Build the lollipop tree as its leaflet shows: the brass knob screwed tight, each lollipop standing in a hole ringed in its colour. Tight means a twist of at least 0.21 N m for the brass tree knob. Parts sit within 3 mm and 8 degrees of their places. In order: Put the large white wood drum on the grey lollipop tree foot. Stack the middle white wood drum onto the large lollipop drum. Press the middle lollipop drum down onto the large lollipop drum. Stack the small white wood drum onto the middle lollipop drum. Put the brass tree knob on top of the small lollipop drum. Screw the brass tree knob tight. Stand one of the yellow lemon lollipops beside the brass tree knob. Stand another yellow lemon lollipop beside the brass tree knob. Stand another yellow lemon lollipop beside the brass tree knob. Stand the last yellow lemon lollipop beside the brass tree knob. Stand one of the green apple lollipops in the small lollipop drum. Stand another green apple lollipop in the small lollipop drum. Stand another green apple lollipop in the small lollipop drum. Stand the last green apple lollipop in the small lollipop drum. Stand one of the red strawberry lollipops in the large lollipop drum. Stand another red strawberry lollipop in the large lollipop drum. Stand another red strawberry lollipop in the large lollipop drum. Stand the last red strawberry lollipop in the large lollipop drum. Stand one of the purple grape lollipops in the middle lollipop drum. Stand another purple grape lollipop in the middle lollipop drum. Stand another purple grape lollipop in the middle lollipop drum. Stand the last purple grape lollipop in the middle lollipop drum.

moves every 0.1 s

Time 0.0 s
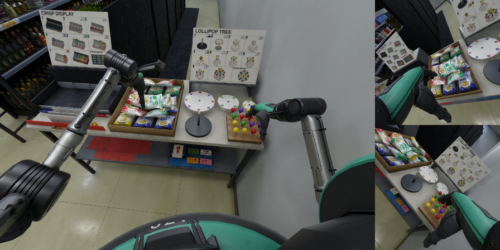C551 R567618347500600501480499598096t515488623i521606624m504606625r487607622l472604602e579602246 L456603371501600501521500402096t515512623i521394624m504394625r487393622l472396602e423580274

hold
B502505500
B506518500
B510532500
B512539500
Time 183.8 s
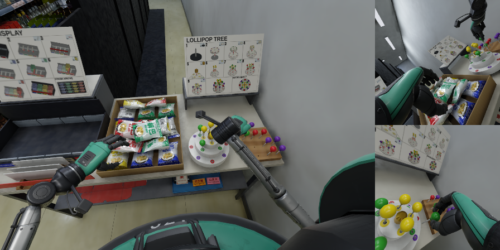C551 R543629344511598515562482576018t516529624i524562625m506563626r490542556l478542551e573604251 L441624317527582550461557428064t515493624i521414625m504414625r488413621l473411609e422597194

R480503494t499509497i500497499m500495498
R491503497r500501500
hold
hold
R500500500
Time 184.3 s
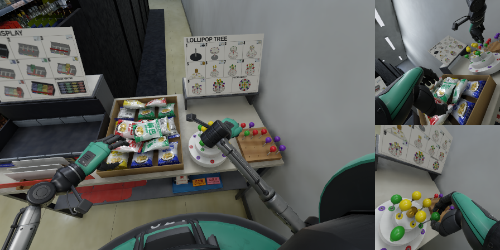C551 R538630342511598514562482576019t515528624i524562625m506563626r490543556l478542551e570605251 L441623317527582550461557428064t515493624i521414625m504414625r488413621l473411609e422597194

hold
hold
R500501501499499499500
R500503501498499499500
R500505501497500498500
R499505501497501498500
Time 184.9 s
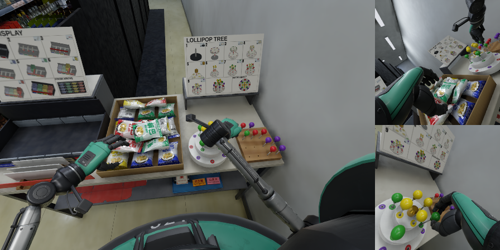C551 R538631343512599512562483577019t515528624i524562625m506563626r490543556l478542551e569605252 L441623317527582550461557428064t515493624i521414625m504414625r488413621l473411609e422597194

R499505501
R500504501t501510498
R500503500
R500502500
R500503500
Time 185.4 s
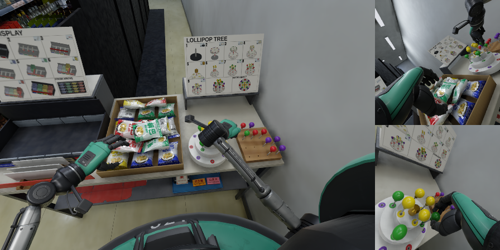C551 R538633343513599510562484577019t515529624i524562625m506563626r490543556l478542551e568605252 L441623317527582550461557428064t515493624i521414625m504414625r488413621l473411609e422597194

R500503500
R500504500
R500504500
R500505500
R500505500
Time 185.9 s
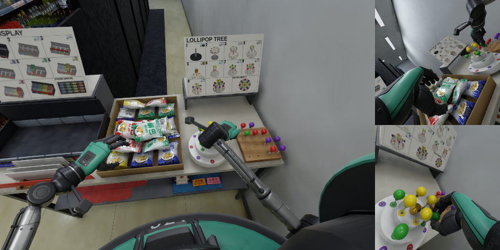C551 R538636343513599510562484577019t515529624i524562625m506563626r490543556l478542551e568605252 L441624317527582550461557428064t515493624i521414625m504414625r488413621l473411609e422597194

R500506500e504499501
R500505500t500506499i499498500m500497499
R500503500t500501500i500499500m500499500
R500502500t500499500i500501500m500501500
Rt500499500i500502500m500502500
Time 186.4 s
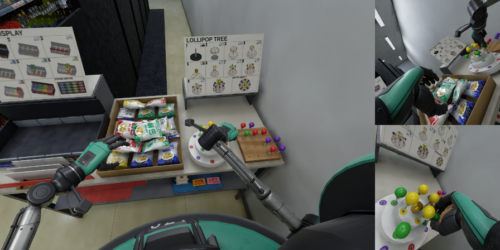C551 R538638343513599510562484577021t515527625i524562625m506564626r490543556l478542551e569605252 L441624317527582550461557428064t515493624i521414625m504414625r488413621l473411609e422597194

Rt500498500i500503500m500502500
Rt500498500i500503500m500503500
Rt500495500i500506500m500506500r500498502l500499502
Rt500497500r500499504l501498503
Rr500498507l501498506
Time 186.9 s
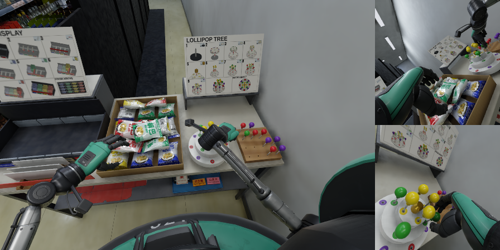C551 R538638343513599510562484577032t515523625i524569625m506571626r490542559l478540553e569605252 L441624317527582550461557428064t515493624i521414625m504414625r488413621l473411609e422597194

Ri500502500l500499503
Rr500500504l500500502
Rm500500499r500500502l500500502
R500496500t500499500i500501500m500501499r500500502
R501487500
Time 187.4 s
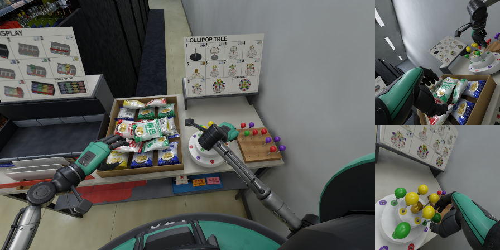C551 R538637343513599510562484577034t515522624i524571625m506571625r490541564l478540558e569605252 L441624317527582550461557428064t515493624i521414625m504414625r488413621l473411609e422597194

R504480502r500500502l501500502
R512479507500499501500r500499501
R520486512499497502500
R525498514499494505500
R529509516500492508500
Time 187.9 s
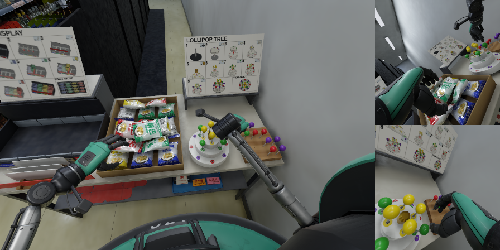C551 R546631348508599510558487581035t515522624i524572625m506572625r490540566l479540559e574603253 L441624317527582550461557428064t515493624i521414625m504414625r488413621l473411609e422597194

R535516519500492509500
R539519521500492509500
R541520523500492509500e528488500
R541520523500492509500
R539519522500492508500
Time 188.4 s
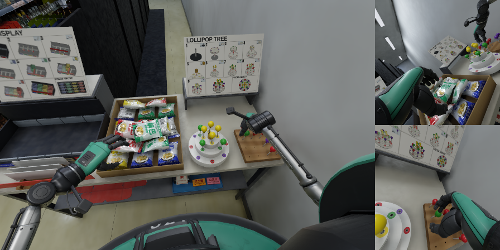C551 R566641359490599509546497588035t515522624i524572625m506572625r490540566l479540559e587598252 L441623317527582550461557428064t515493624i521414625m504414625r488413621l473411609e422597194

R533517518500493507500
R524512513500495505500
R515508508500497503500
R507505504
hold
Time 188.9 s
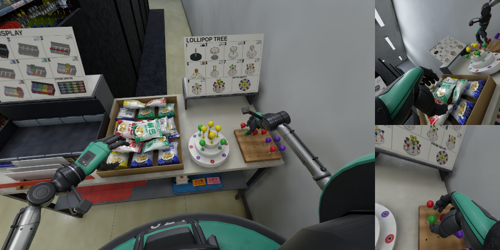C551 R575646364483598508540500591035t515522624i524572625m506572625r490540566l479540559e593595255 L441623317527582550461557428064t515493624i521414625m504414625r488413621l473411609e422597194

hold
R501508500
R503516500
R503516500
R501512500t500503500i500497500m500498500
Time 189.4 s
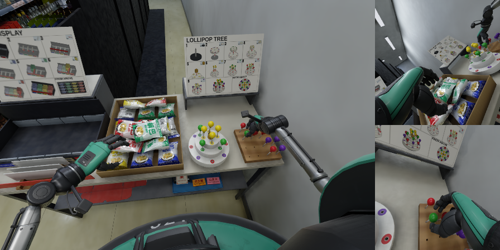C551 R576651364484598508541500591035t515522624i524571625m506572625r490540566l479540559e592595255 L441623317527582550461557428064t515493624i521414625m504414625r488413621l473411609e422597194

R500507500t500509500i500492500m500492500
R499504500t500512500i500488500m500489500
Rt500503500i500498500m500498500
Rt501505498i499498499m500500499r500500499l500500499
Rt502510497i498496498m500499499r500500497l500500497
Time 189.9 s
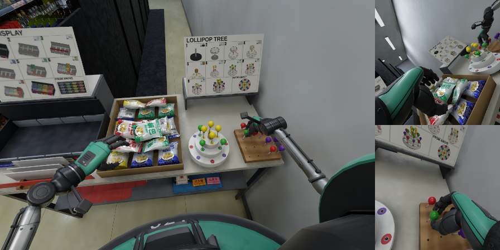C551 R575653365484598508541500591021t515530624i524566625m506565624r490540565l479540559e591596255 L441623317527582550461557428064t515493624i521414625m504414625r488413621l473411609e422597194

Rt502514496i498493498m500495498
R501498500t501511497i499492498r500500497
R500489500t501512497i499490498m500496499r500500497l501501498
R500479500l501501498
R498473500500498500500r500500497l501501498
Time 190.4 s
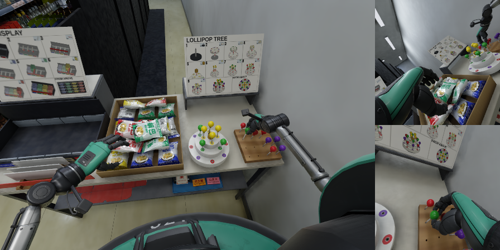C551 R575647364484598508540499591017t514531624i524565626m506562624r490540561l479540555e592595255 L441623317527582550461557428064t515493624i521414625m504414625r488413621l473411609e422597194

R495472499500496500500r500501497l500500498
R490478499500490500500
R486485499500484500500t503512496r500501498l500500498
R484489498500482500500
R483489498500482501500e515486506
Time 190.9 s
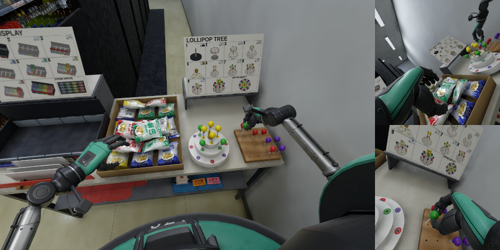C551 R569638364483598504518499598017t514531624i524565626m506562624r490541558l479541552e598591256 L441623317527582550461557428064t515493624i521414625m504414625r488413621l473411609e422597194

R483489498500481501500i498490497r500501498l500501499
R483488498500481501500
R482489498500482500500
R482489498500482500500i499490497r499502499l500500499
R482488498500481501500
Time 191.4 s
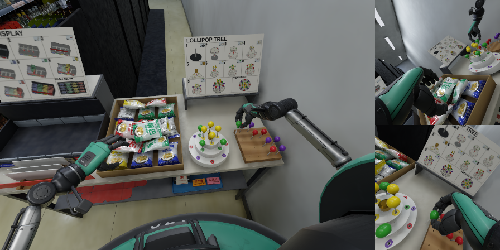C551 R559632362483598498484499599017t514531624i524565626m506562624r490543556l478542551e603585260 L441624317527582550461557428064t515493624i521414625m504414625r488413621l473411609e422597194

R482488498500481501500
R483488498500482501500
R483489498500482500500
R486493498500485500500
R490496499500489501500
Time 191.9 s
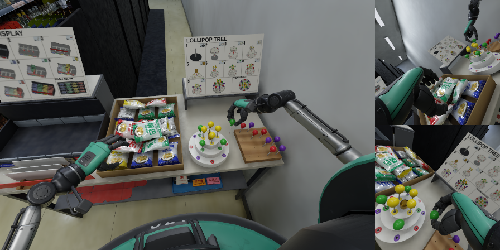C551 R551627361484598493455499589017t514531624i524565626m506562624r490543555l478541551e605581266 L441624317527582550461557428064t515493624i521414625m504414625r488413621l473411609e422597194

R494499500
R498500500500498500500
hold
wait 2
R499500500
R496500501
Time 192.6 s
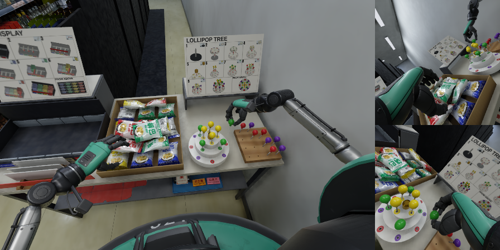C551 R550627361484598493452499588017t514531624i524565626m506562624r490543555l478541551e604581267 L441624317527582550461557428064t515493624i521414625m504414625r488413621l473411609e422597194

R494501501501500500500
R494501501
R494501500501500500500
R494501500
R494501500501500501500
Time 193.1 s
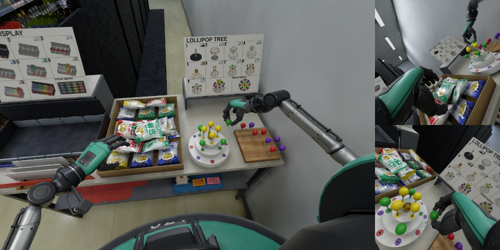C551 R547628361484599494452498588017t514531624i524565626m506562624r490543555l478541551e603583268 L441624317527582550461557428064t515493624i521414625m504414625r488413621l473411609e422597194

R495501501
R495501501502500500500
R495501501
R494501501
R494501501501500500500
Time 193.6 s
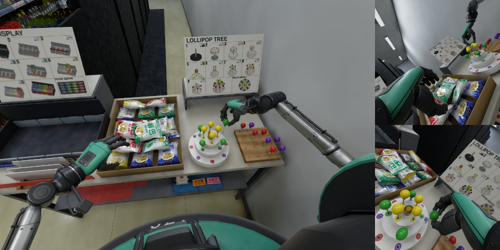C551 R544629362483599496452495588017t514531624i524565626m506562624r490543555l478541551e602584268 L441624317527582550461557428064t515493624i521414625m504414625r488413621l473411609e422597194

R494501501
R494501501501500500500
R494501501501500500500
R495502501501500500500
R495502501501500500500t503512497i498490497
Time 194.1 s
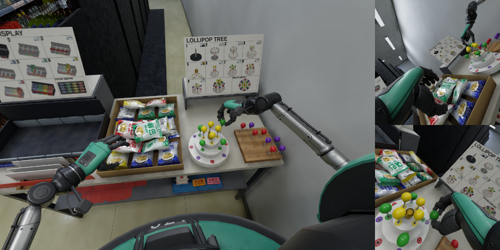C551 R541630363484599498452494588017t514531624i524565626m506562624r490543555l478541551e600585268 L441624317527582550461557428064t515493624i521414625m504414625r488413621l473411609e422597194

R494502500501500500500
R494502500501499500500
R495502501501499500500
R496503501501500500500
R496504500
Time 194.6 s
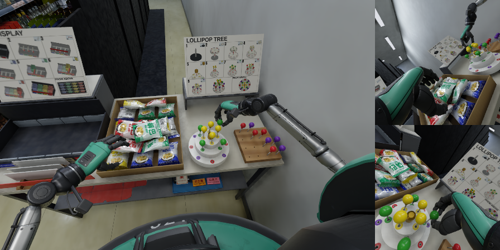C551 R538631363484599499452493587017t515531624i524565626m506562624r490543555l478541551e598586269 L441624317527582550461557428064t515493624i521414625m504414625r488413621l473411609e422597194

R497504500501500500500
R499503500
R500503500
R500503500
R500503500
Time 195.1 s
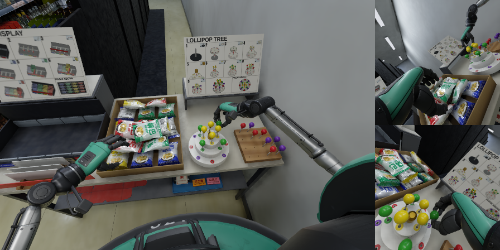C551 R537633363484599500452492587017t515531624i524565626m506562624r490543555l478541551e598587268 L441624317527582550461557428064t515493624i521414625m504414625r488413621l473411609e422597194

R500503500
R500503500
R500503500
R500504500
R500506499
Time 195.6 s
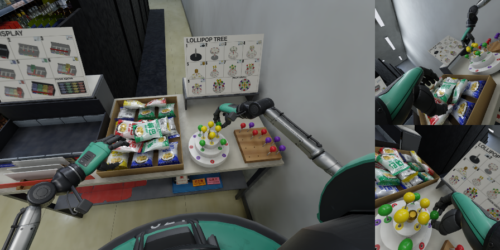C551 R537635363484599500451492587017t515531624i524565626m506562624r490543555l478541551e597588268 L441624317527582550461557428064t515493624i521414625m504414625r488413621l473411609e422597194

R500506499
R500506500
R500505500t501507498i499494498m500499499
R499503500t500501500i500499500m500499500
Rt500499500i500501500m500501500
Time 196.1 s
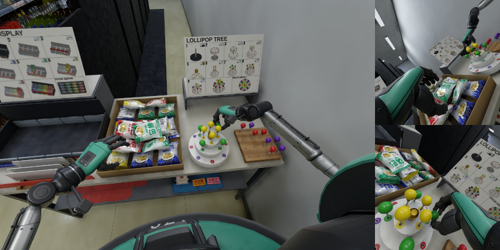C551 R537638363484599500452492587018t515530624i524565626m506562624r490543555l478541551e596588268 L441624317527582550461557428064t515493624i521414625m504414625r488413621l473411609e422597194

R500500500t500499500i500502500m500502500
Rt500498500i500502500m500503500
Rt500498500i500503500m500503500
Rt500495500i500504500m500506501r500499502l500499501
Rt500495500r500498506l501498505
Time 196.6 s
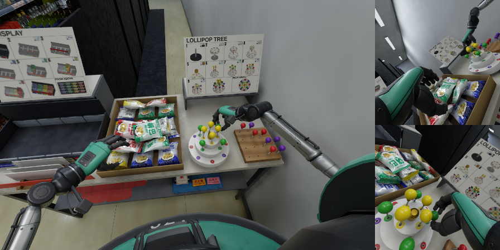C551 R537638363484599500452492587026t514527624i524569626m506566624r490543556l478541551e596588268 L441624317527582550461557428064t515493624i521414625m504414625r488413621l473411609e422597194

Rm500504501r500498504l501499504
Rr501497504l501498504
Rt501499500m500501500r501498504l500499504
R500496500t501498500m500502500
R501487500r500500502l500501503
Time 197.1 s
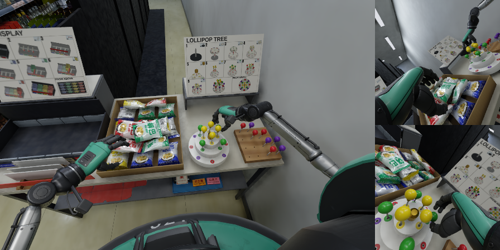C551 R537637363484599500452492587033t515523624i524571626m506570625r491539563l478539558e597588268 L441624317527582550461557428064t515493624i521414625m504414625r488413621l473411609e422597194

R505481499501501500500t500499500r499500502l501500502
R512484495503502498500l501500501
R520492491505503496500
R529501488506504495500r500501501
R537506485508505494500
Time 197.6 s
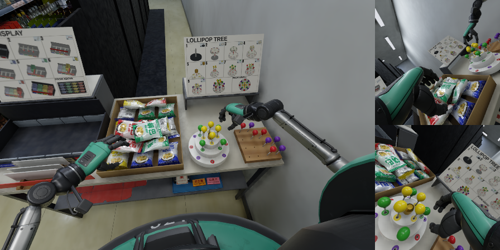C551 R546632360488599507455488588035t515522624i524571626m506572625r490539565l479539560e603584262 L441624317527582550461557428064t515493624i521414625m504414625r488413621l473411609e422597194

R542509483510506492500
R544511482510507492500
R545512482510507492500
R545511482510507491500
R546511482511507491500
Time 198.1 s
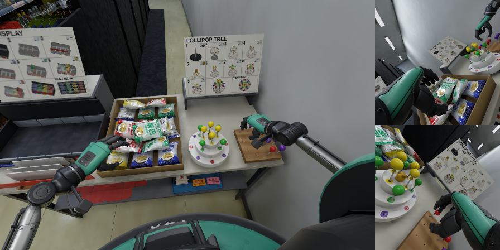C551 R569637352504597526463478590035t515522624i524571626m506572625r490540566l479539560e610580242 L441624317527582550461557428064t515493624i521414625m504414625r488413621l473411609e422597194

R546512482511507491500
R546513482510507491500
R543512483510507491500
R538511484510507492500
R530510487508506493500
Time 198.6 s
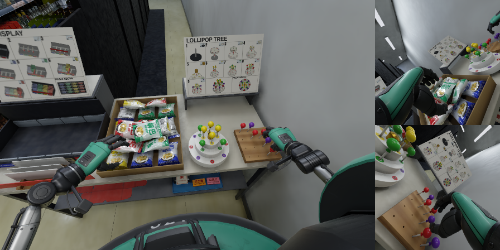C551 R593642343522588542470465589035t515522624i524571626m506572625r490540566l479539560e602583222 L441624317527582550461557428064t515493624i521414625m504414625r488413621l473411609e422597194

R519512492
R510511497502501498500
R504507500
R501503500
hold
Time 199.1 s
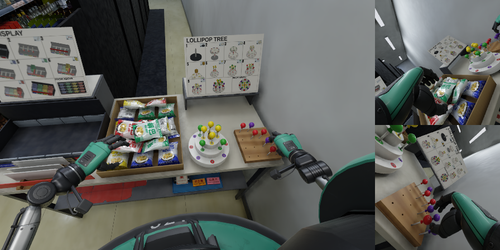C551 R598646341527585545471463588035t515522624i524571626m506572625r490540566l479539560e598586219 L441624317527582550461557428064t515493624i521414625m504414625r488413621l473411609e422597194

R500500500
hold
hold
R500507500
R500514499
R499515499
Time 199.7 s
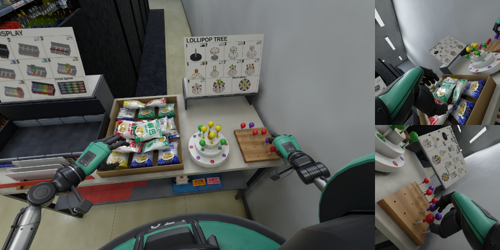C551 R599650341527585545471463588035t515522624i524571626m506572625r490540566l479539560e597587220 L441624317527582550461557428064t515493624i521414625m504414625r488413621l473411609e422597194

R499511500t500503500i500496499m500498500
R500507500t500508500i500490499m500492500
R500504500t500512500i500489500m500489500
Rt500502500i499500500m500499500
Rt501506498i499498499m500499499r500500499l500500499
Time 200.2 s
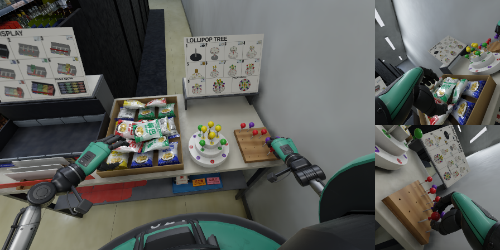C551 R598653341527585545471463588020t515529625i524563626m506565626r490540566l479539560e596588221 L441624317527582550461557428064t515493624i521414625m504414625r488413621l473411609e422597194

Rt501511497i499495498m500496498r500500497l500500497
Rt501513496i499493498m500494497l501500497
R500498500i499493498m500493498r500500497
R500489500i499493498r500500497l501501497
R500477500
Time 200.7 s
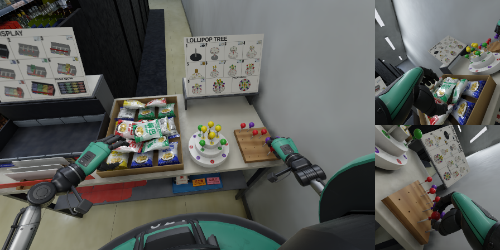C551 R598652341527585545471463588018t515531624i524563625m506565625r490540562l479539556e596588220 L441624317527582550461557428064t515493624i521414625m504414625r488413621l473411609e422597194

R501464500r500500497l500500498
R501455500r500501497l500500498
R501449500
R500447501
R498447501r500501498l500501498
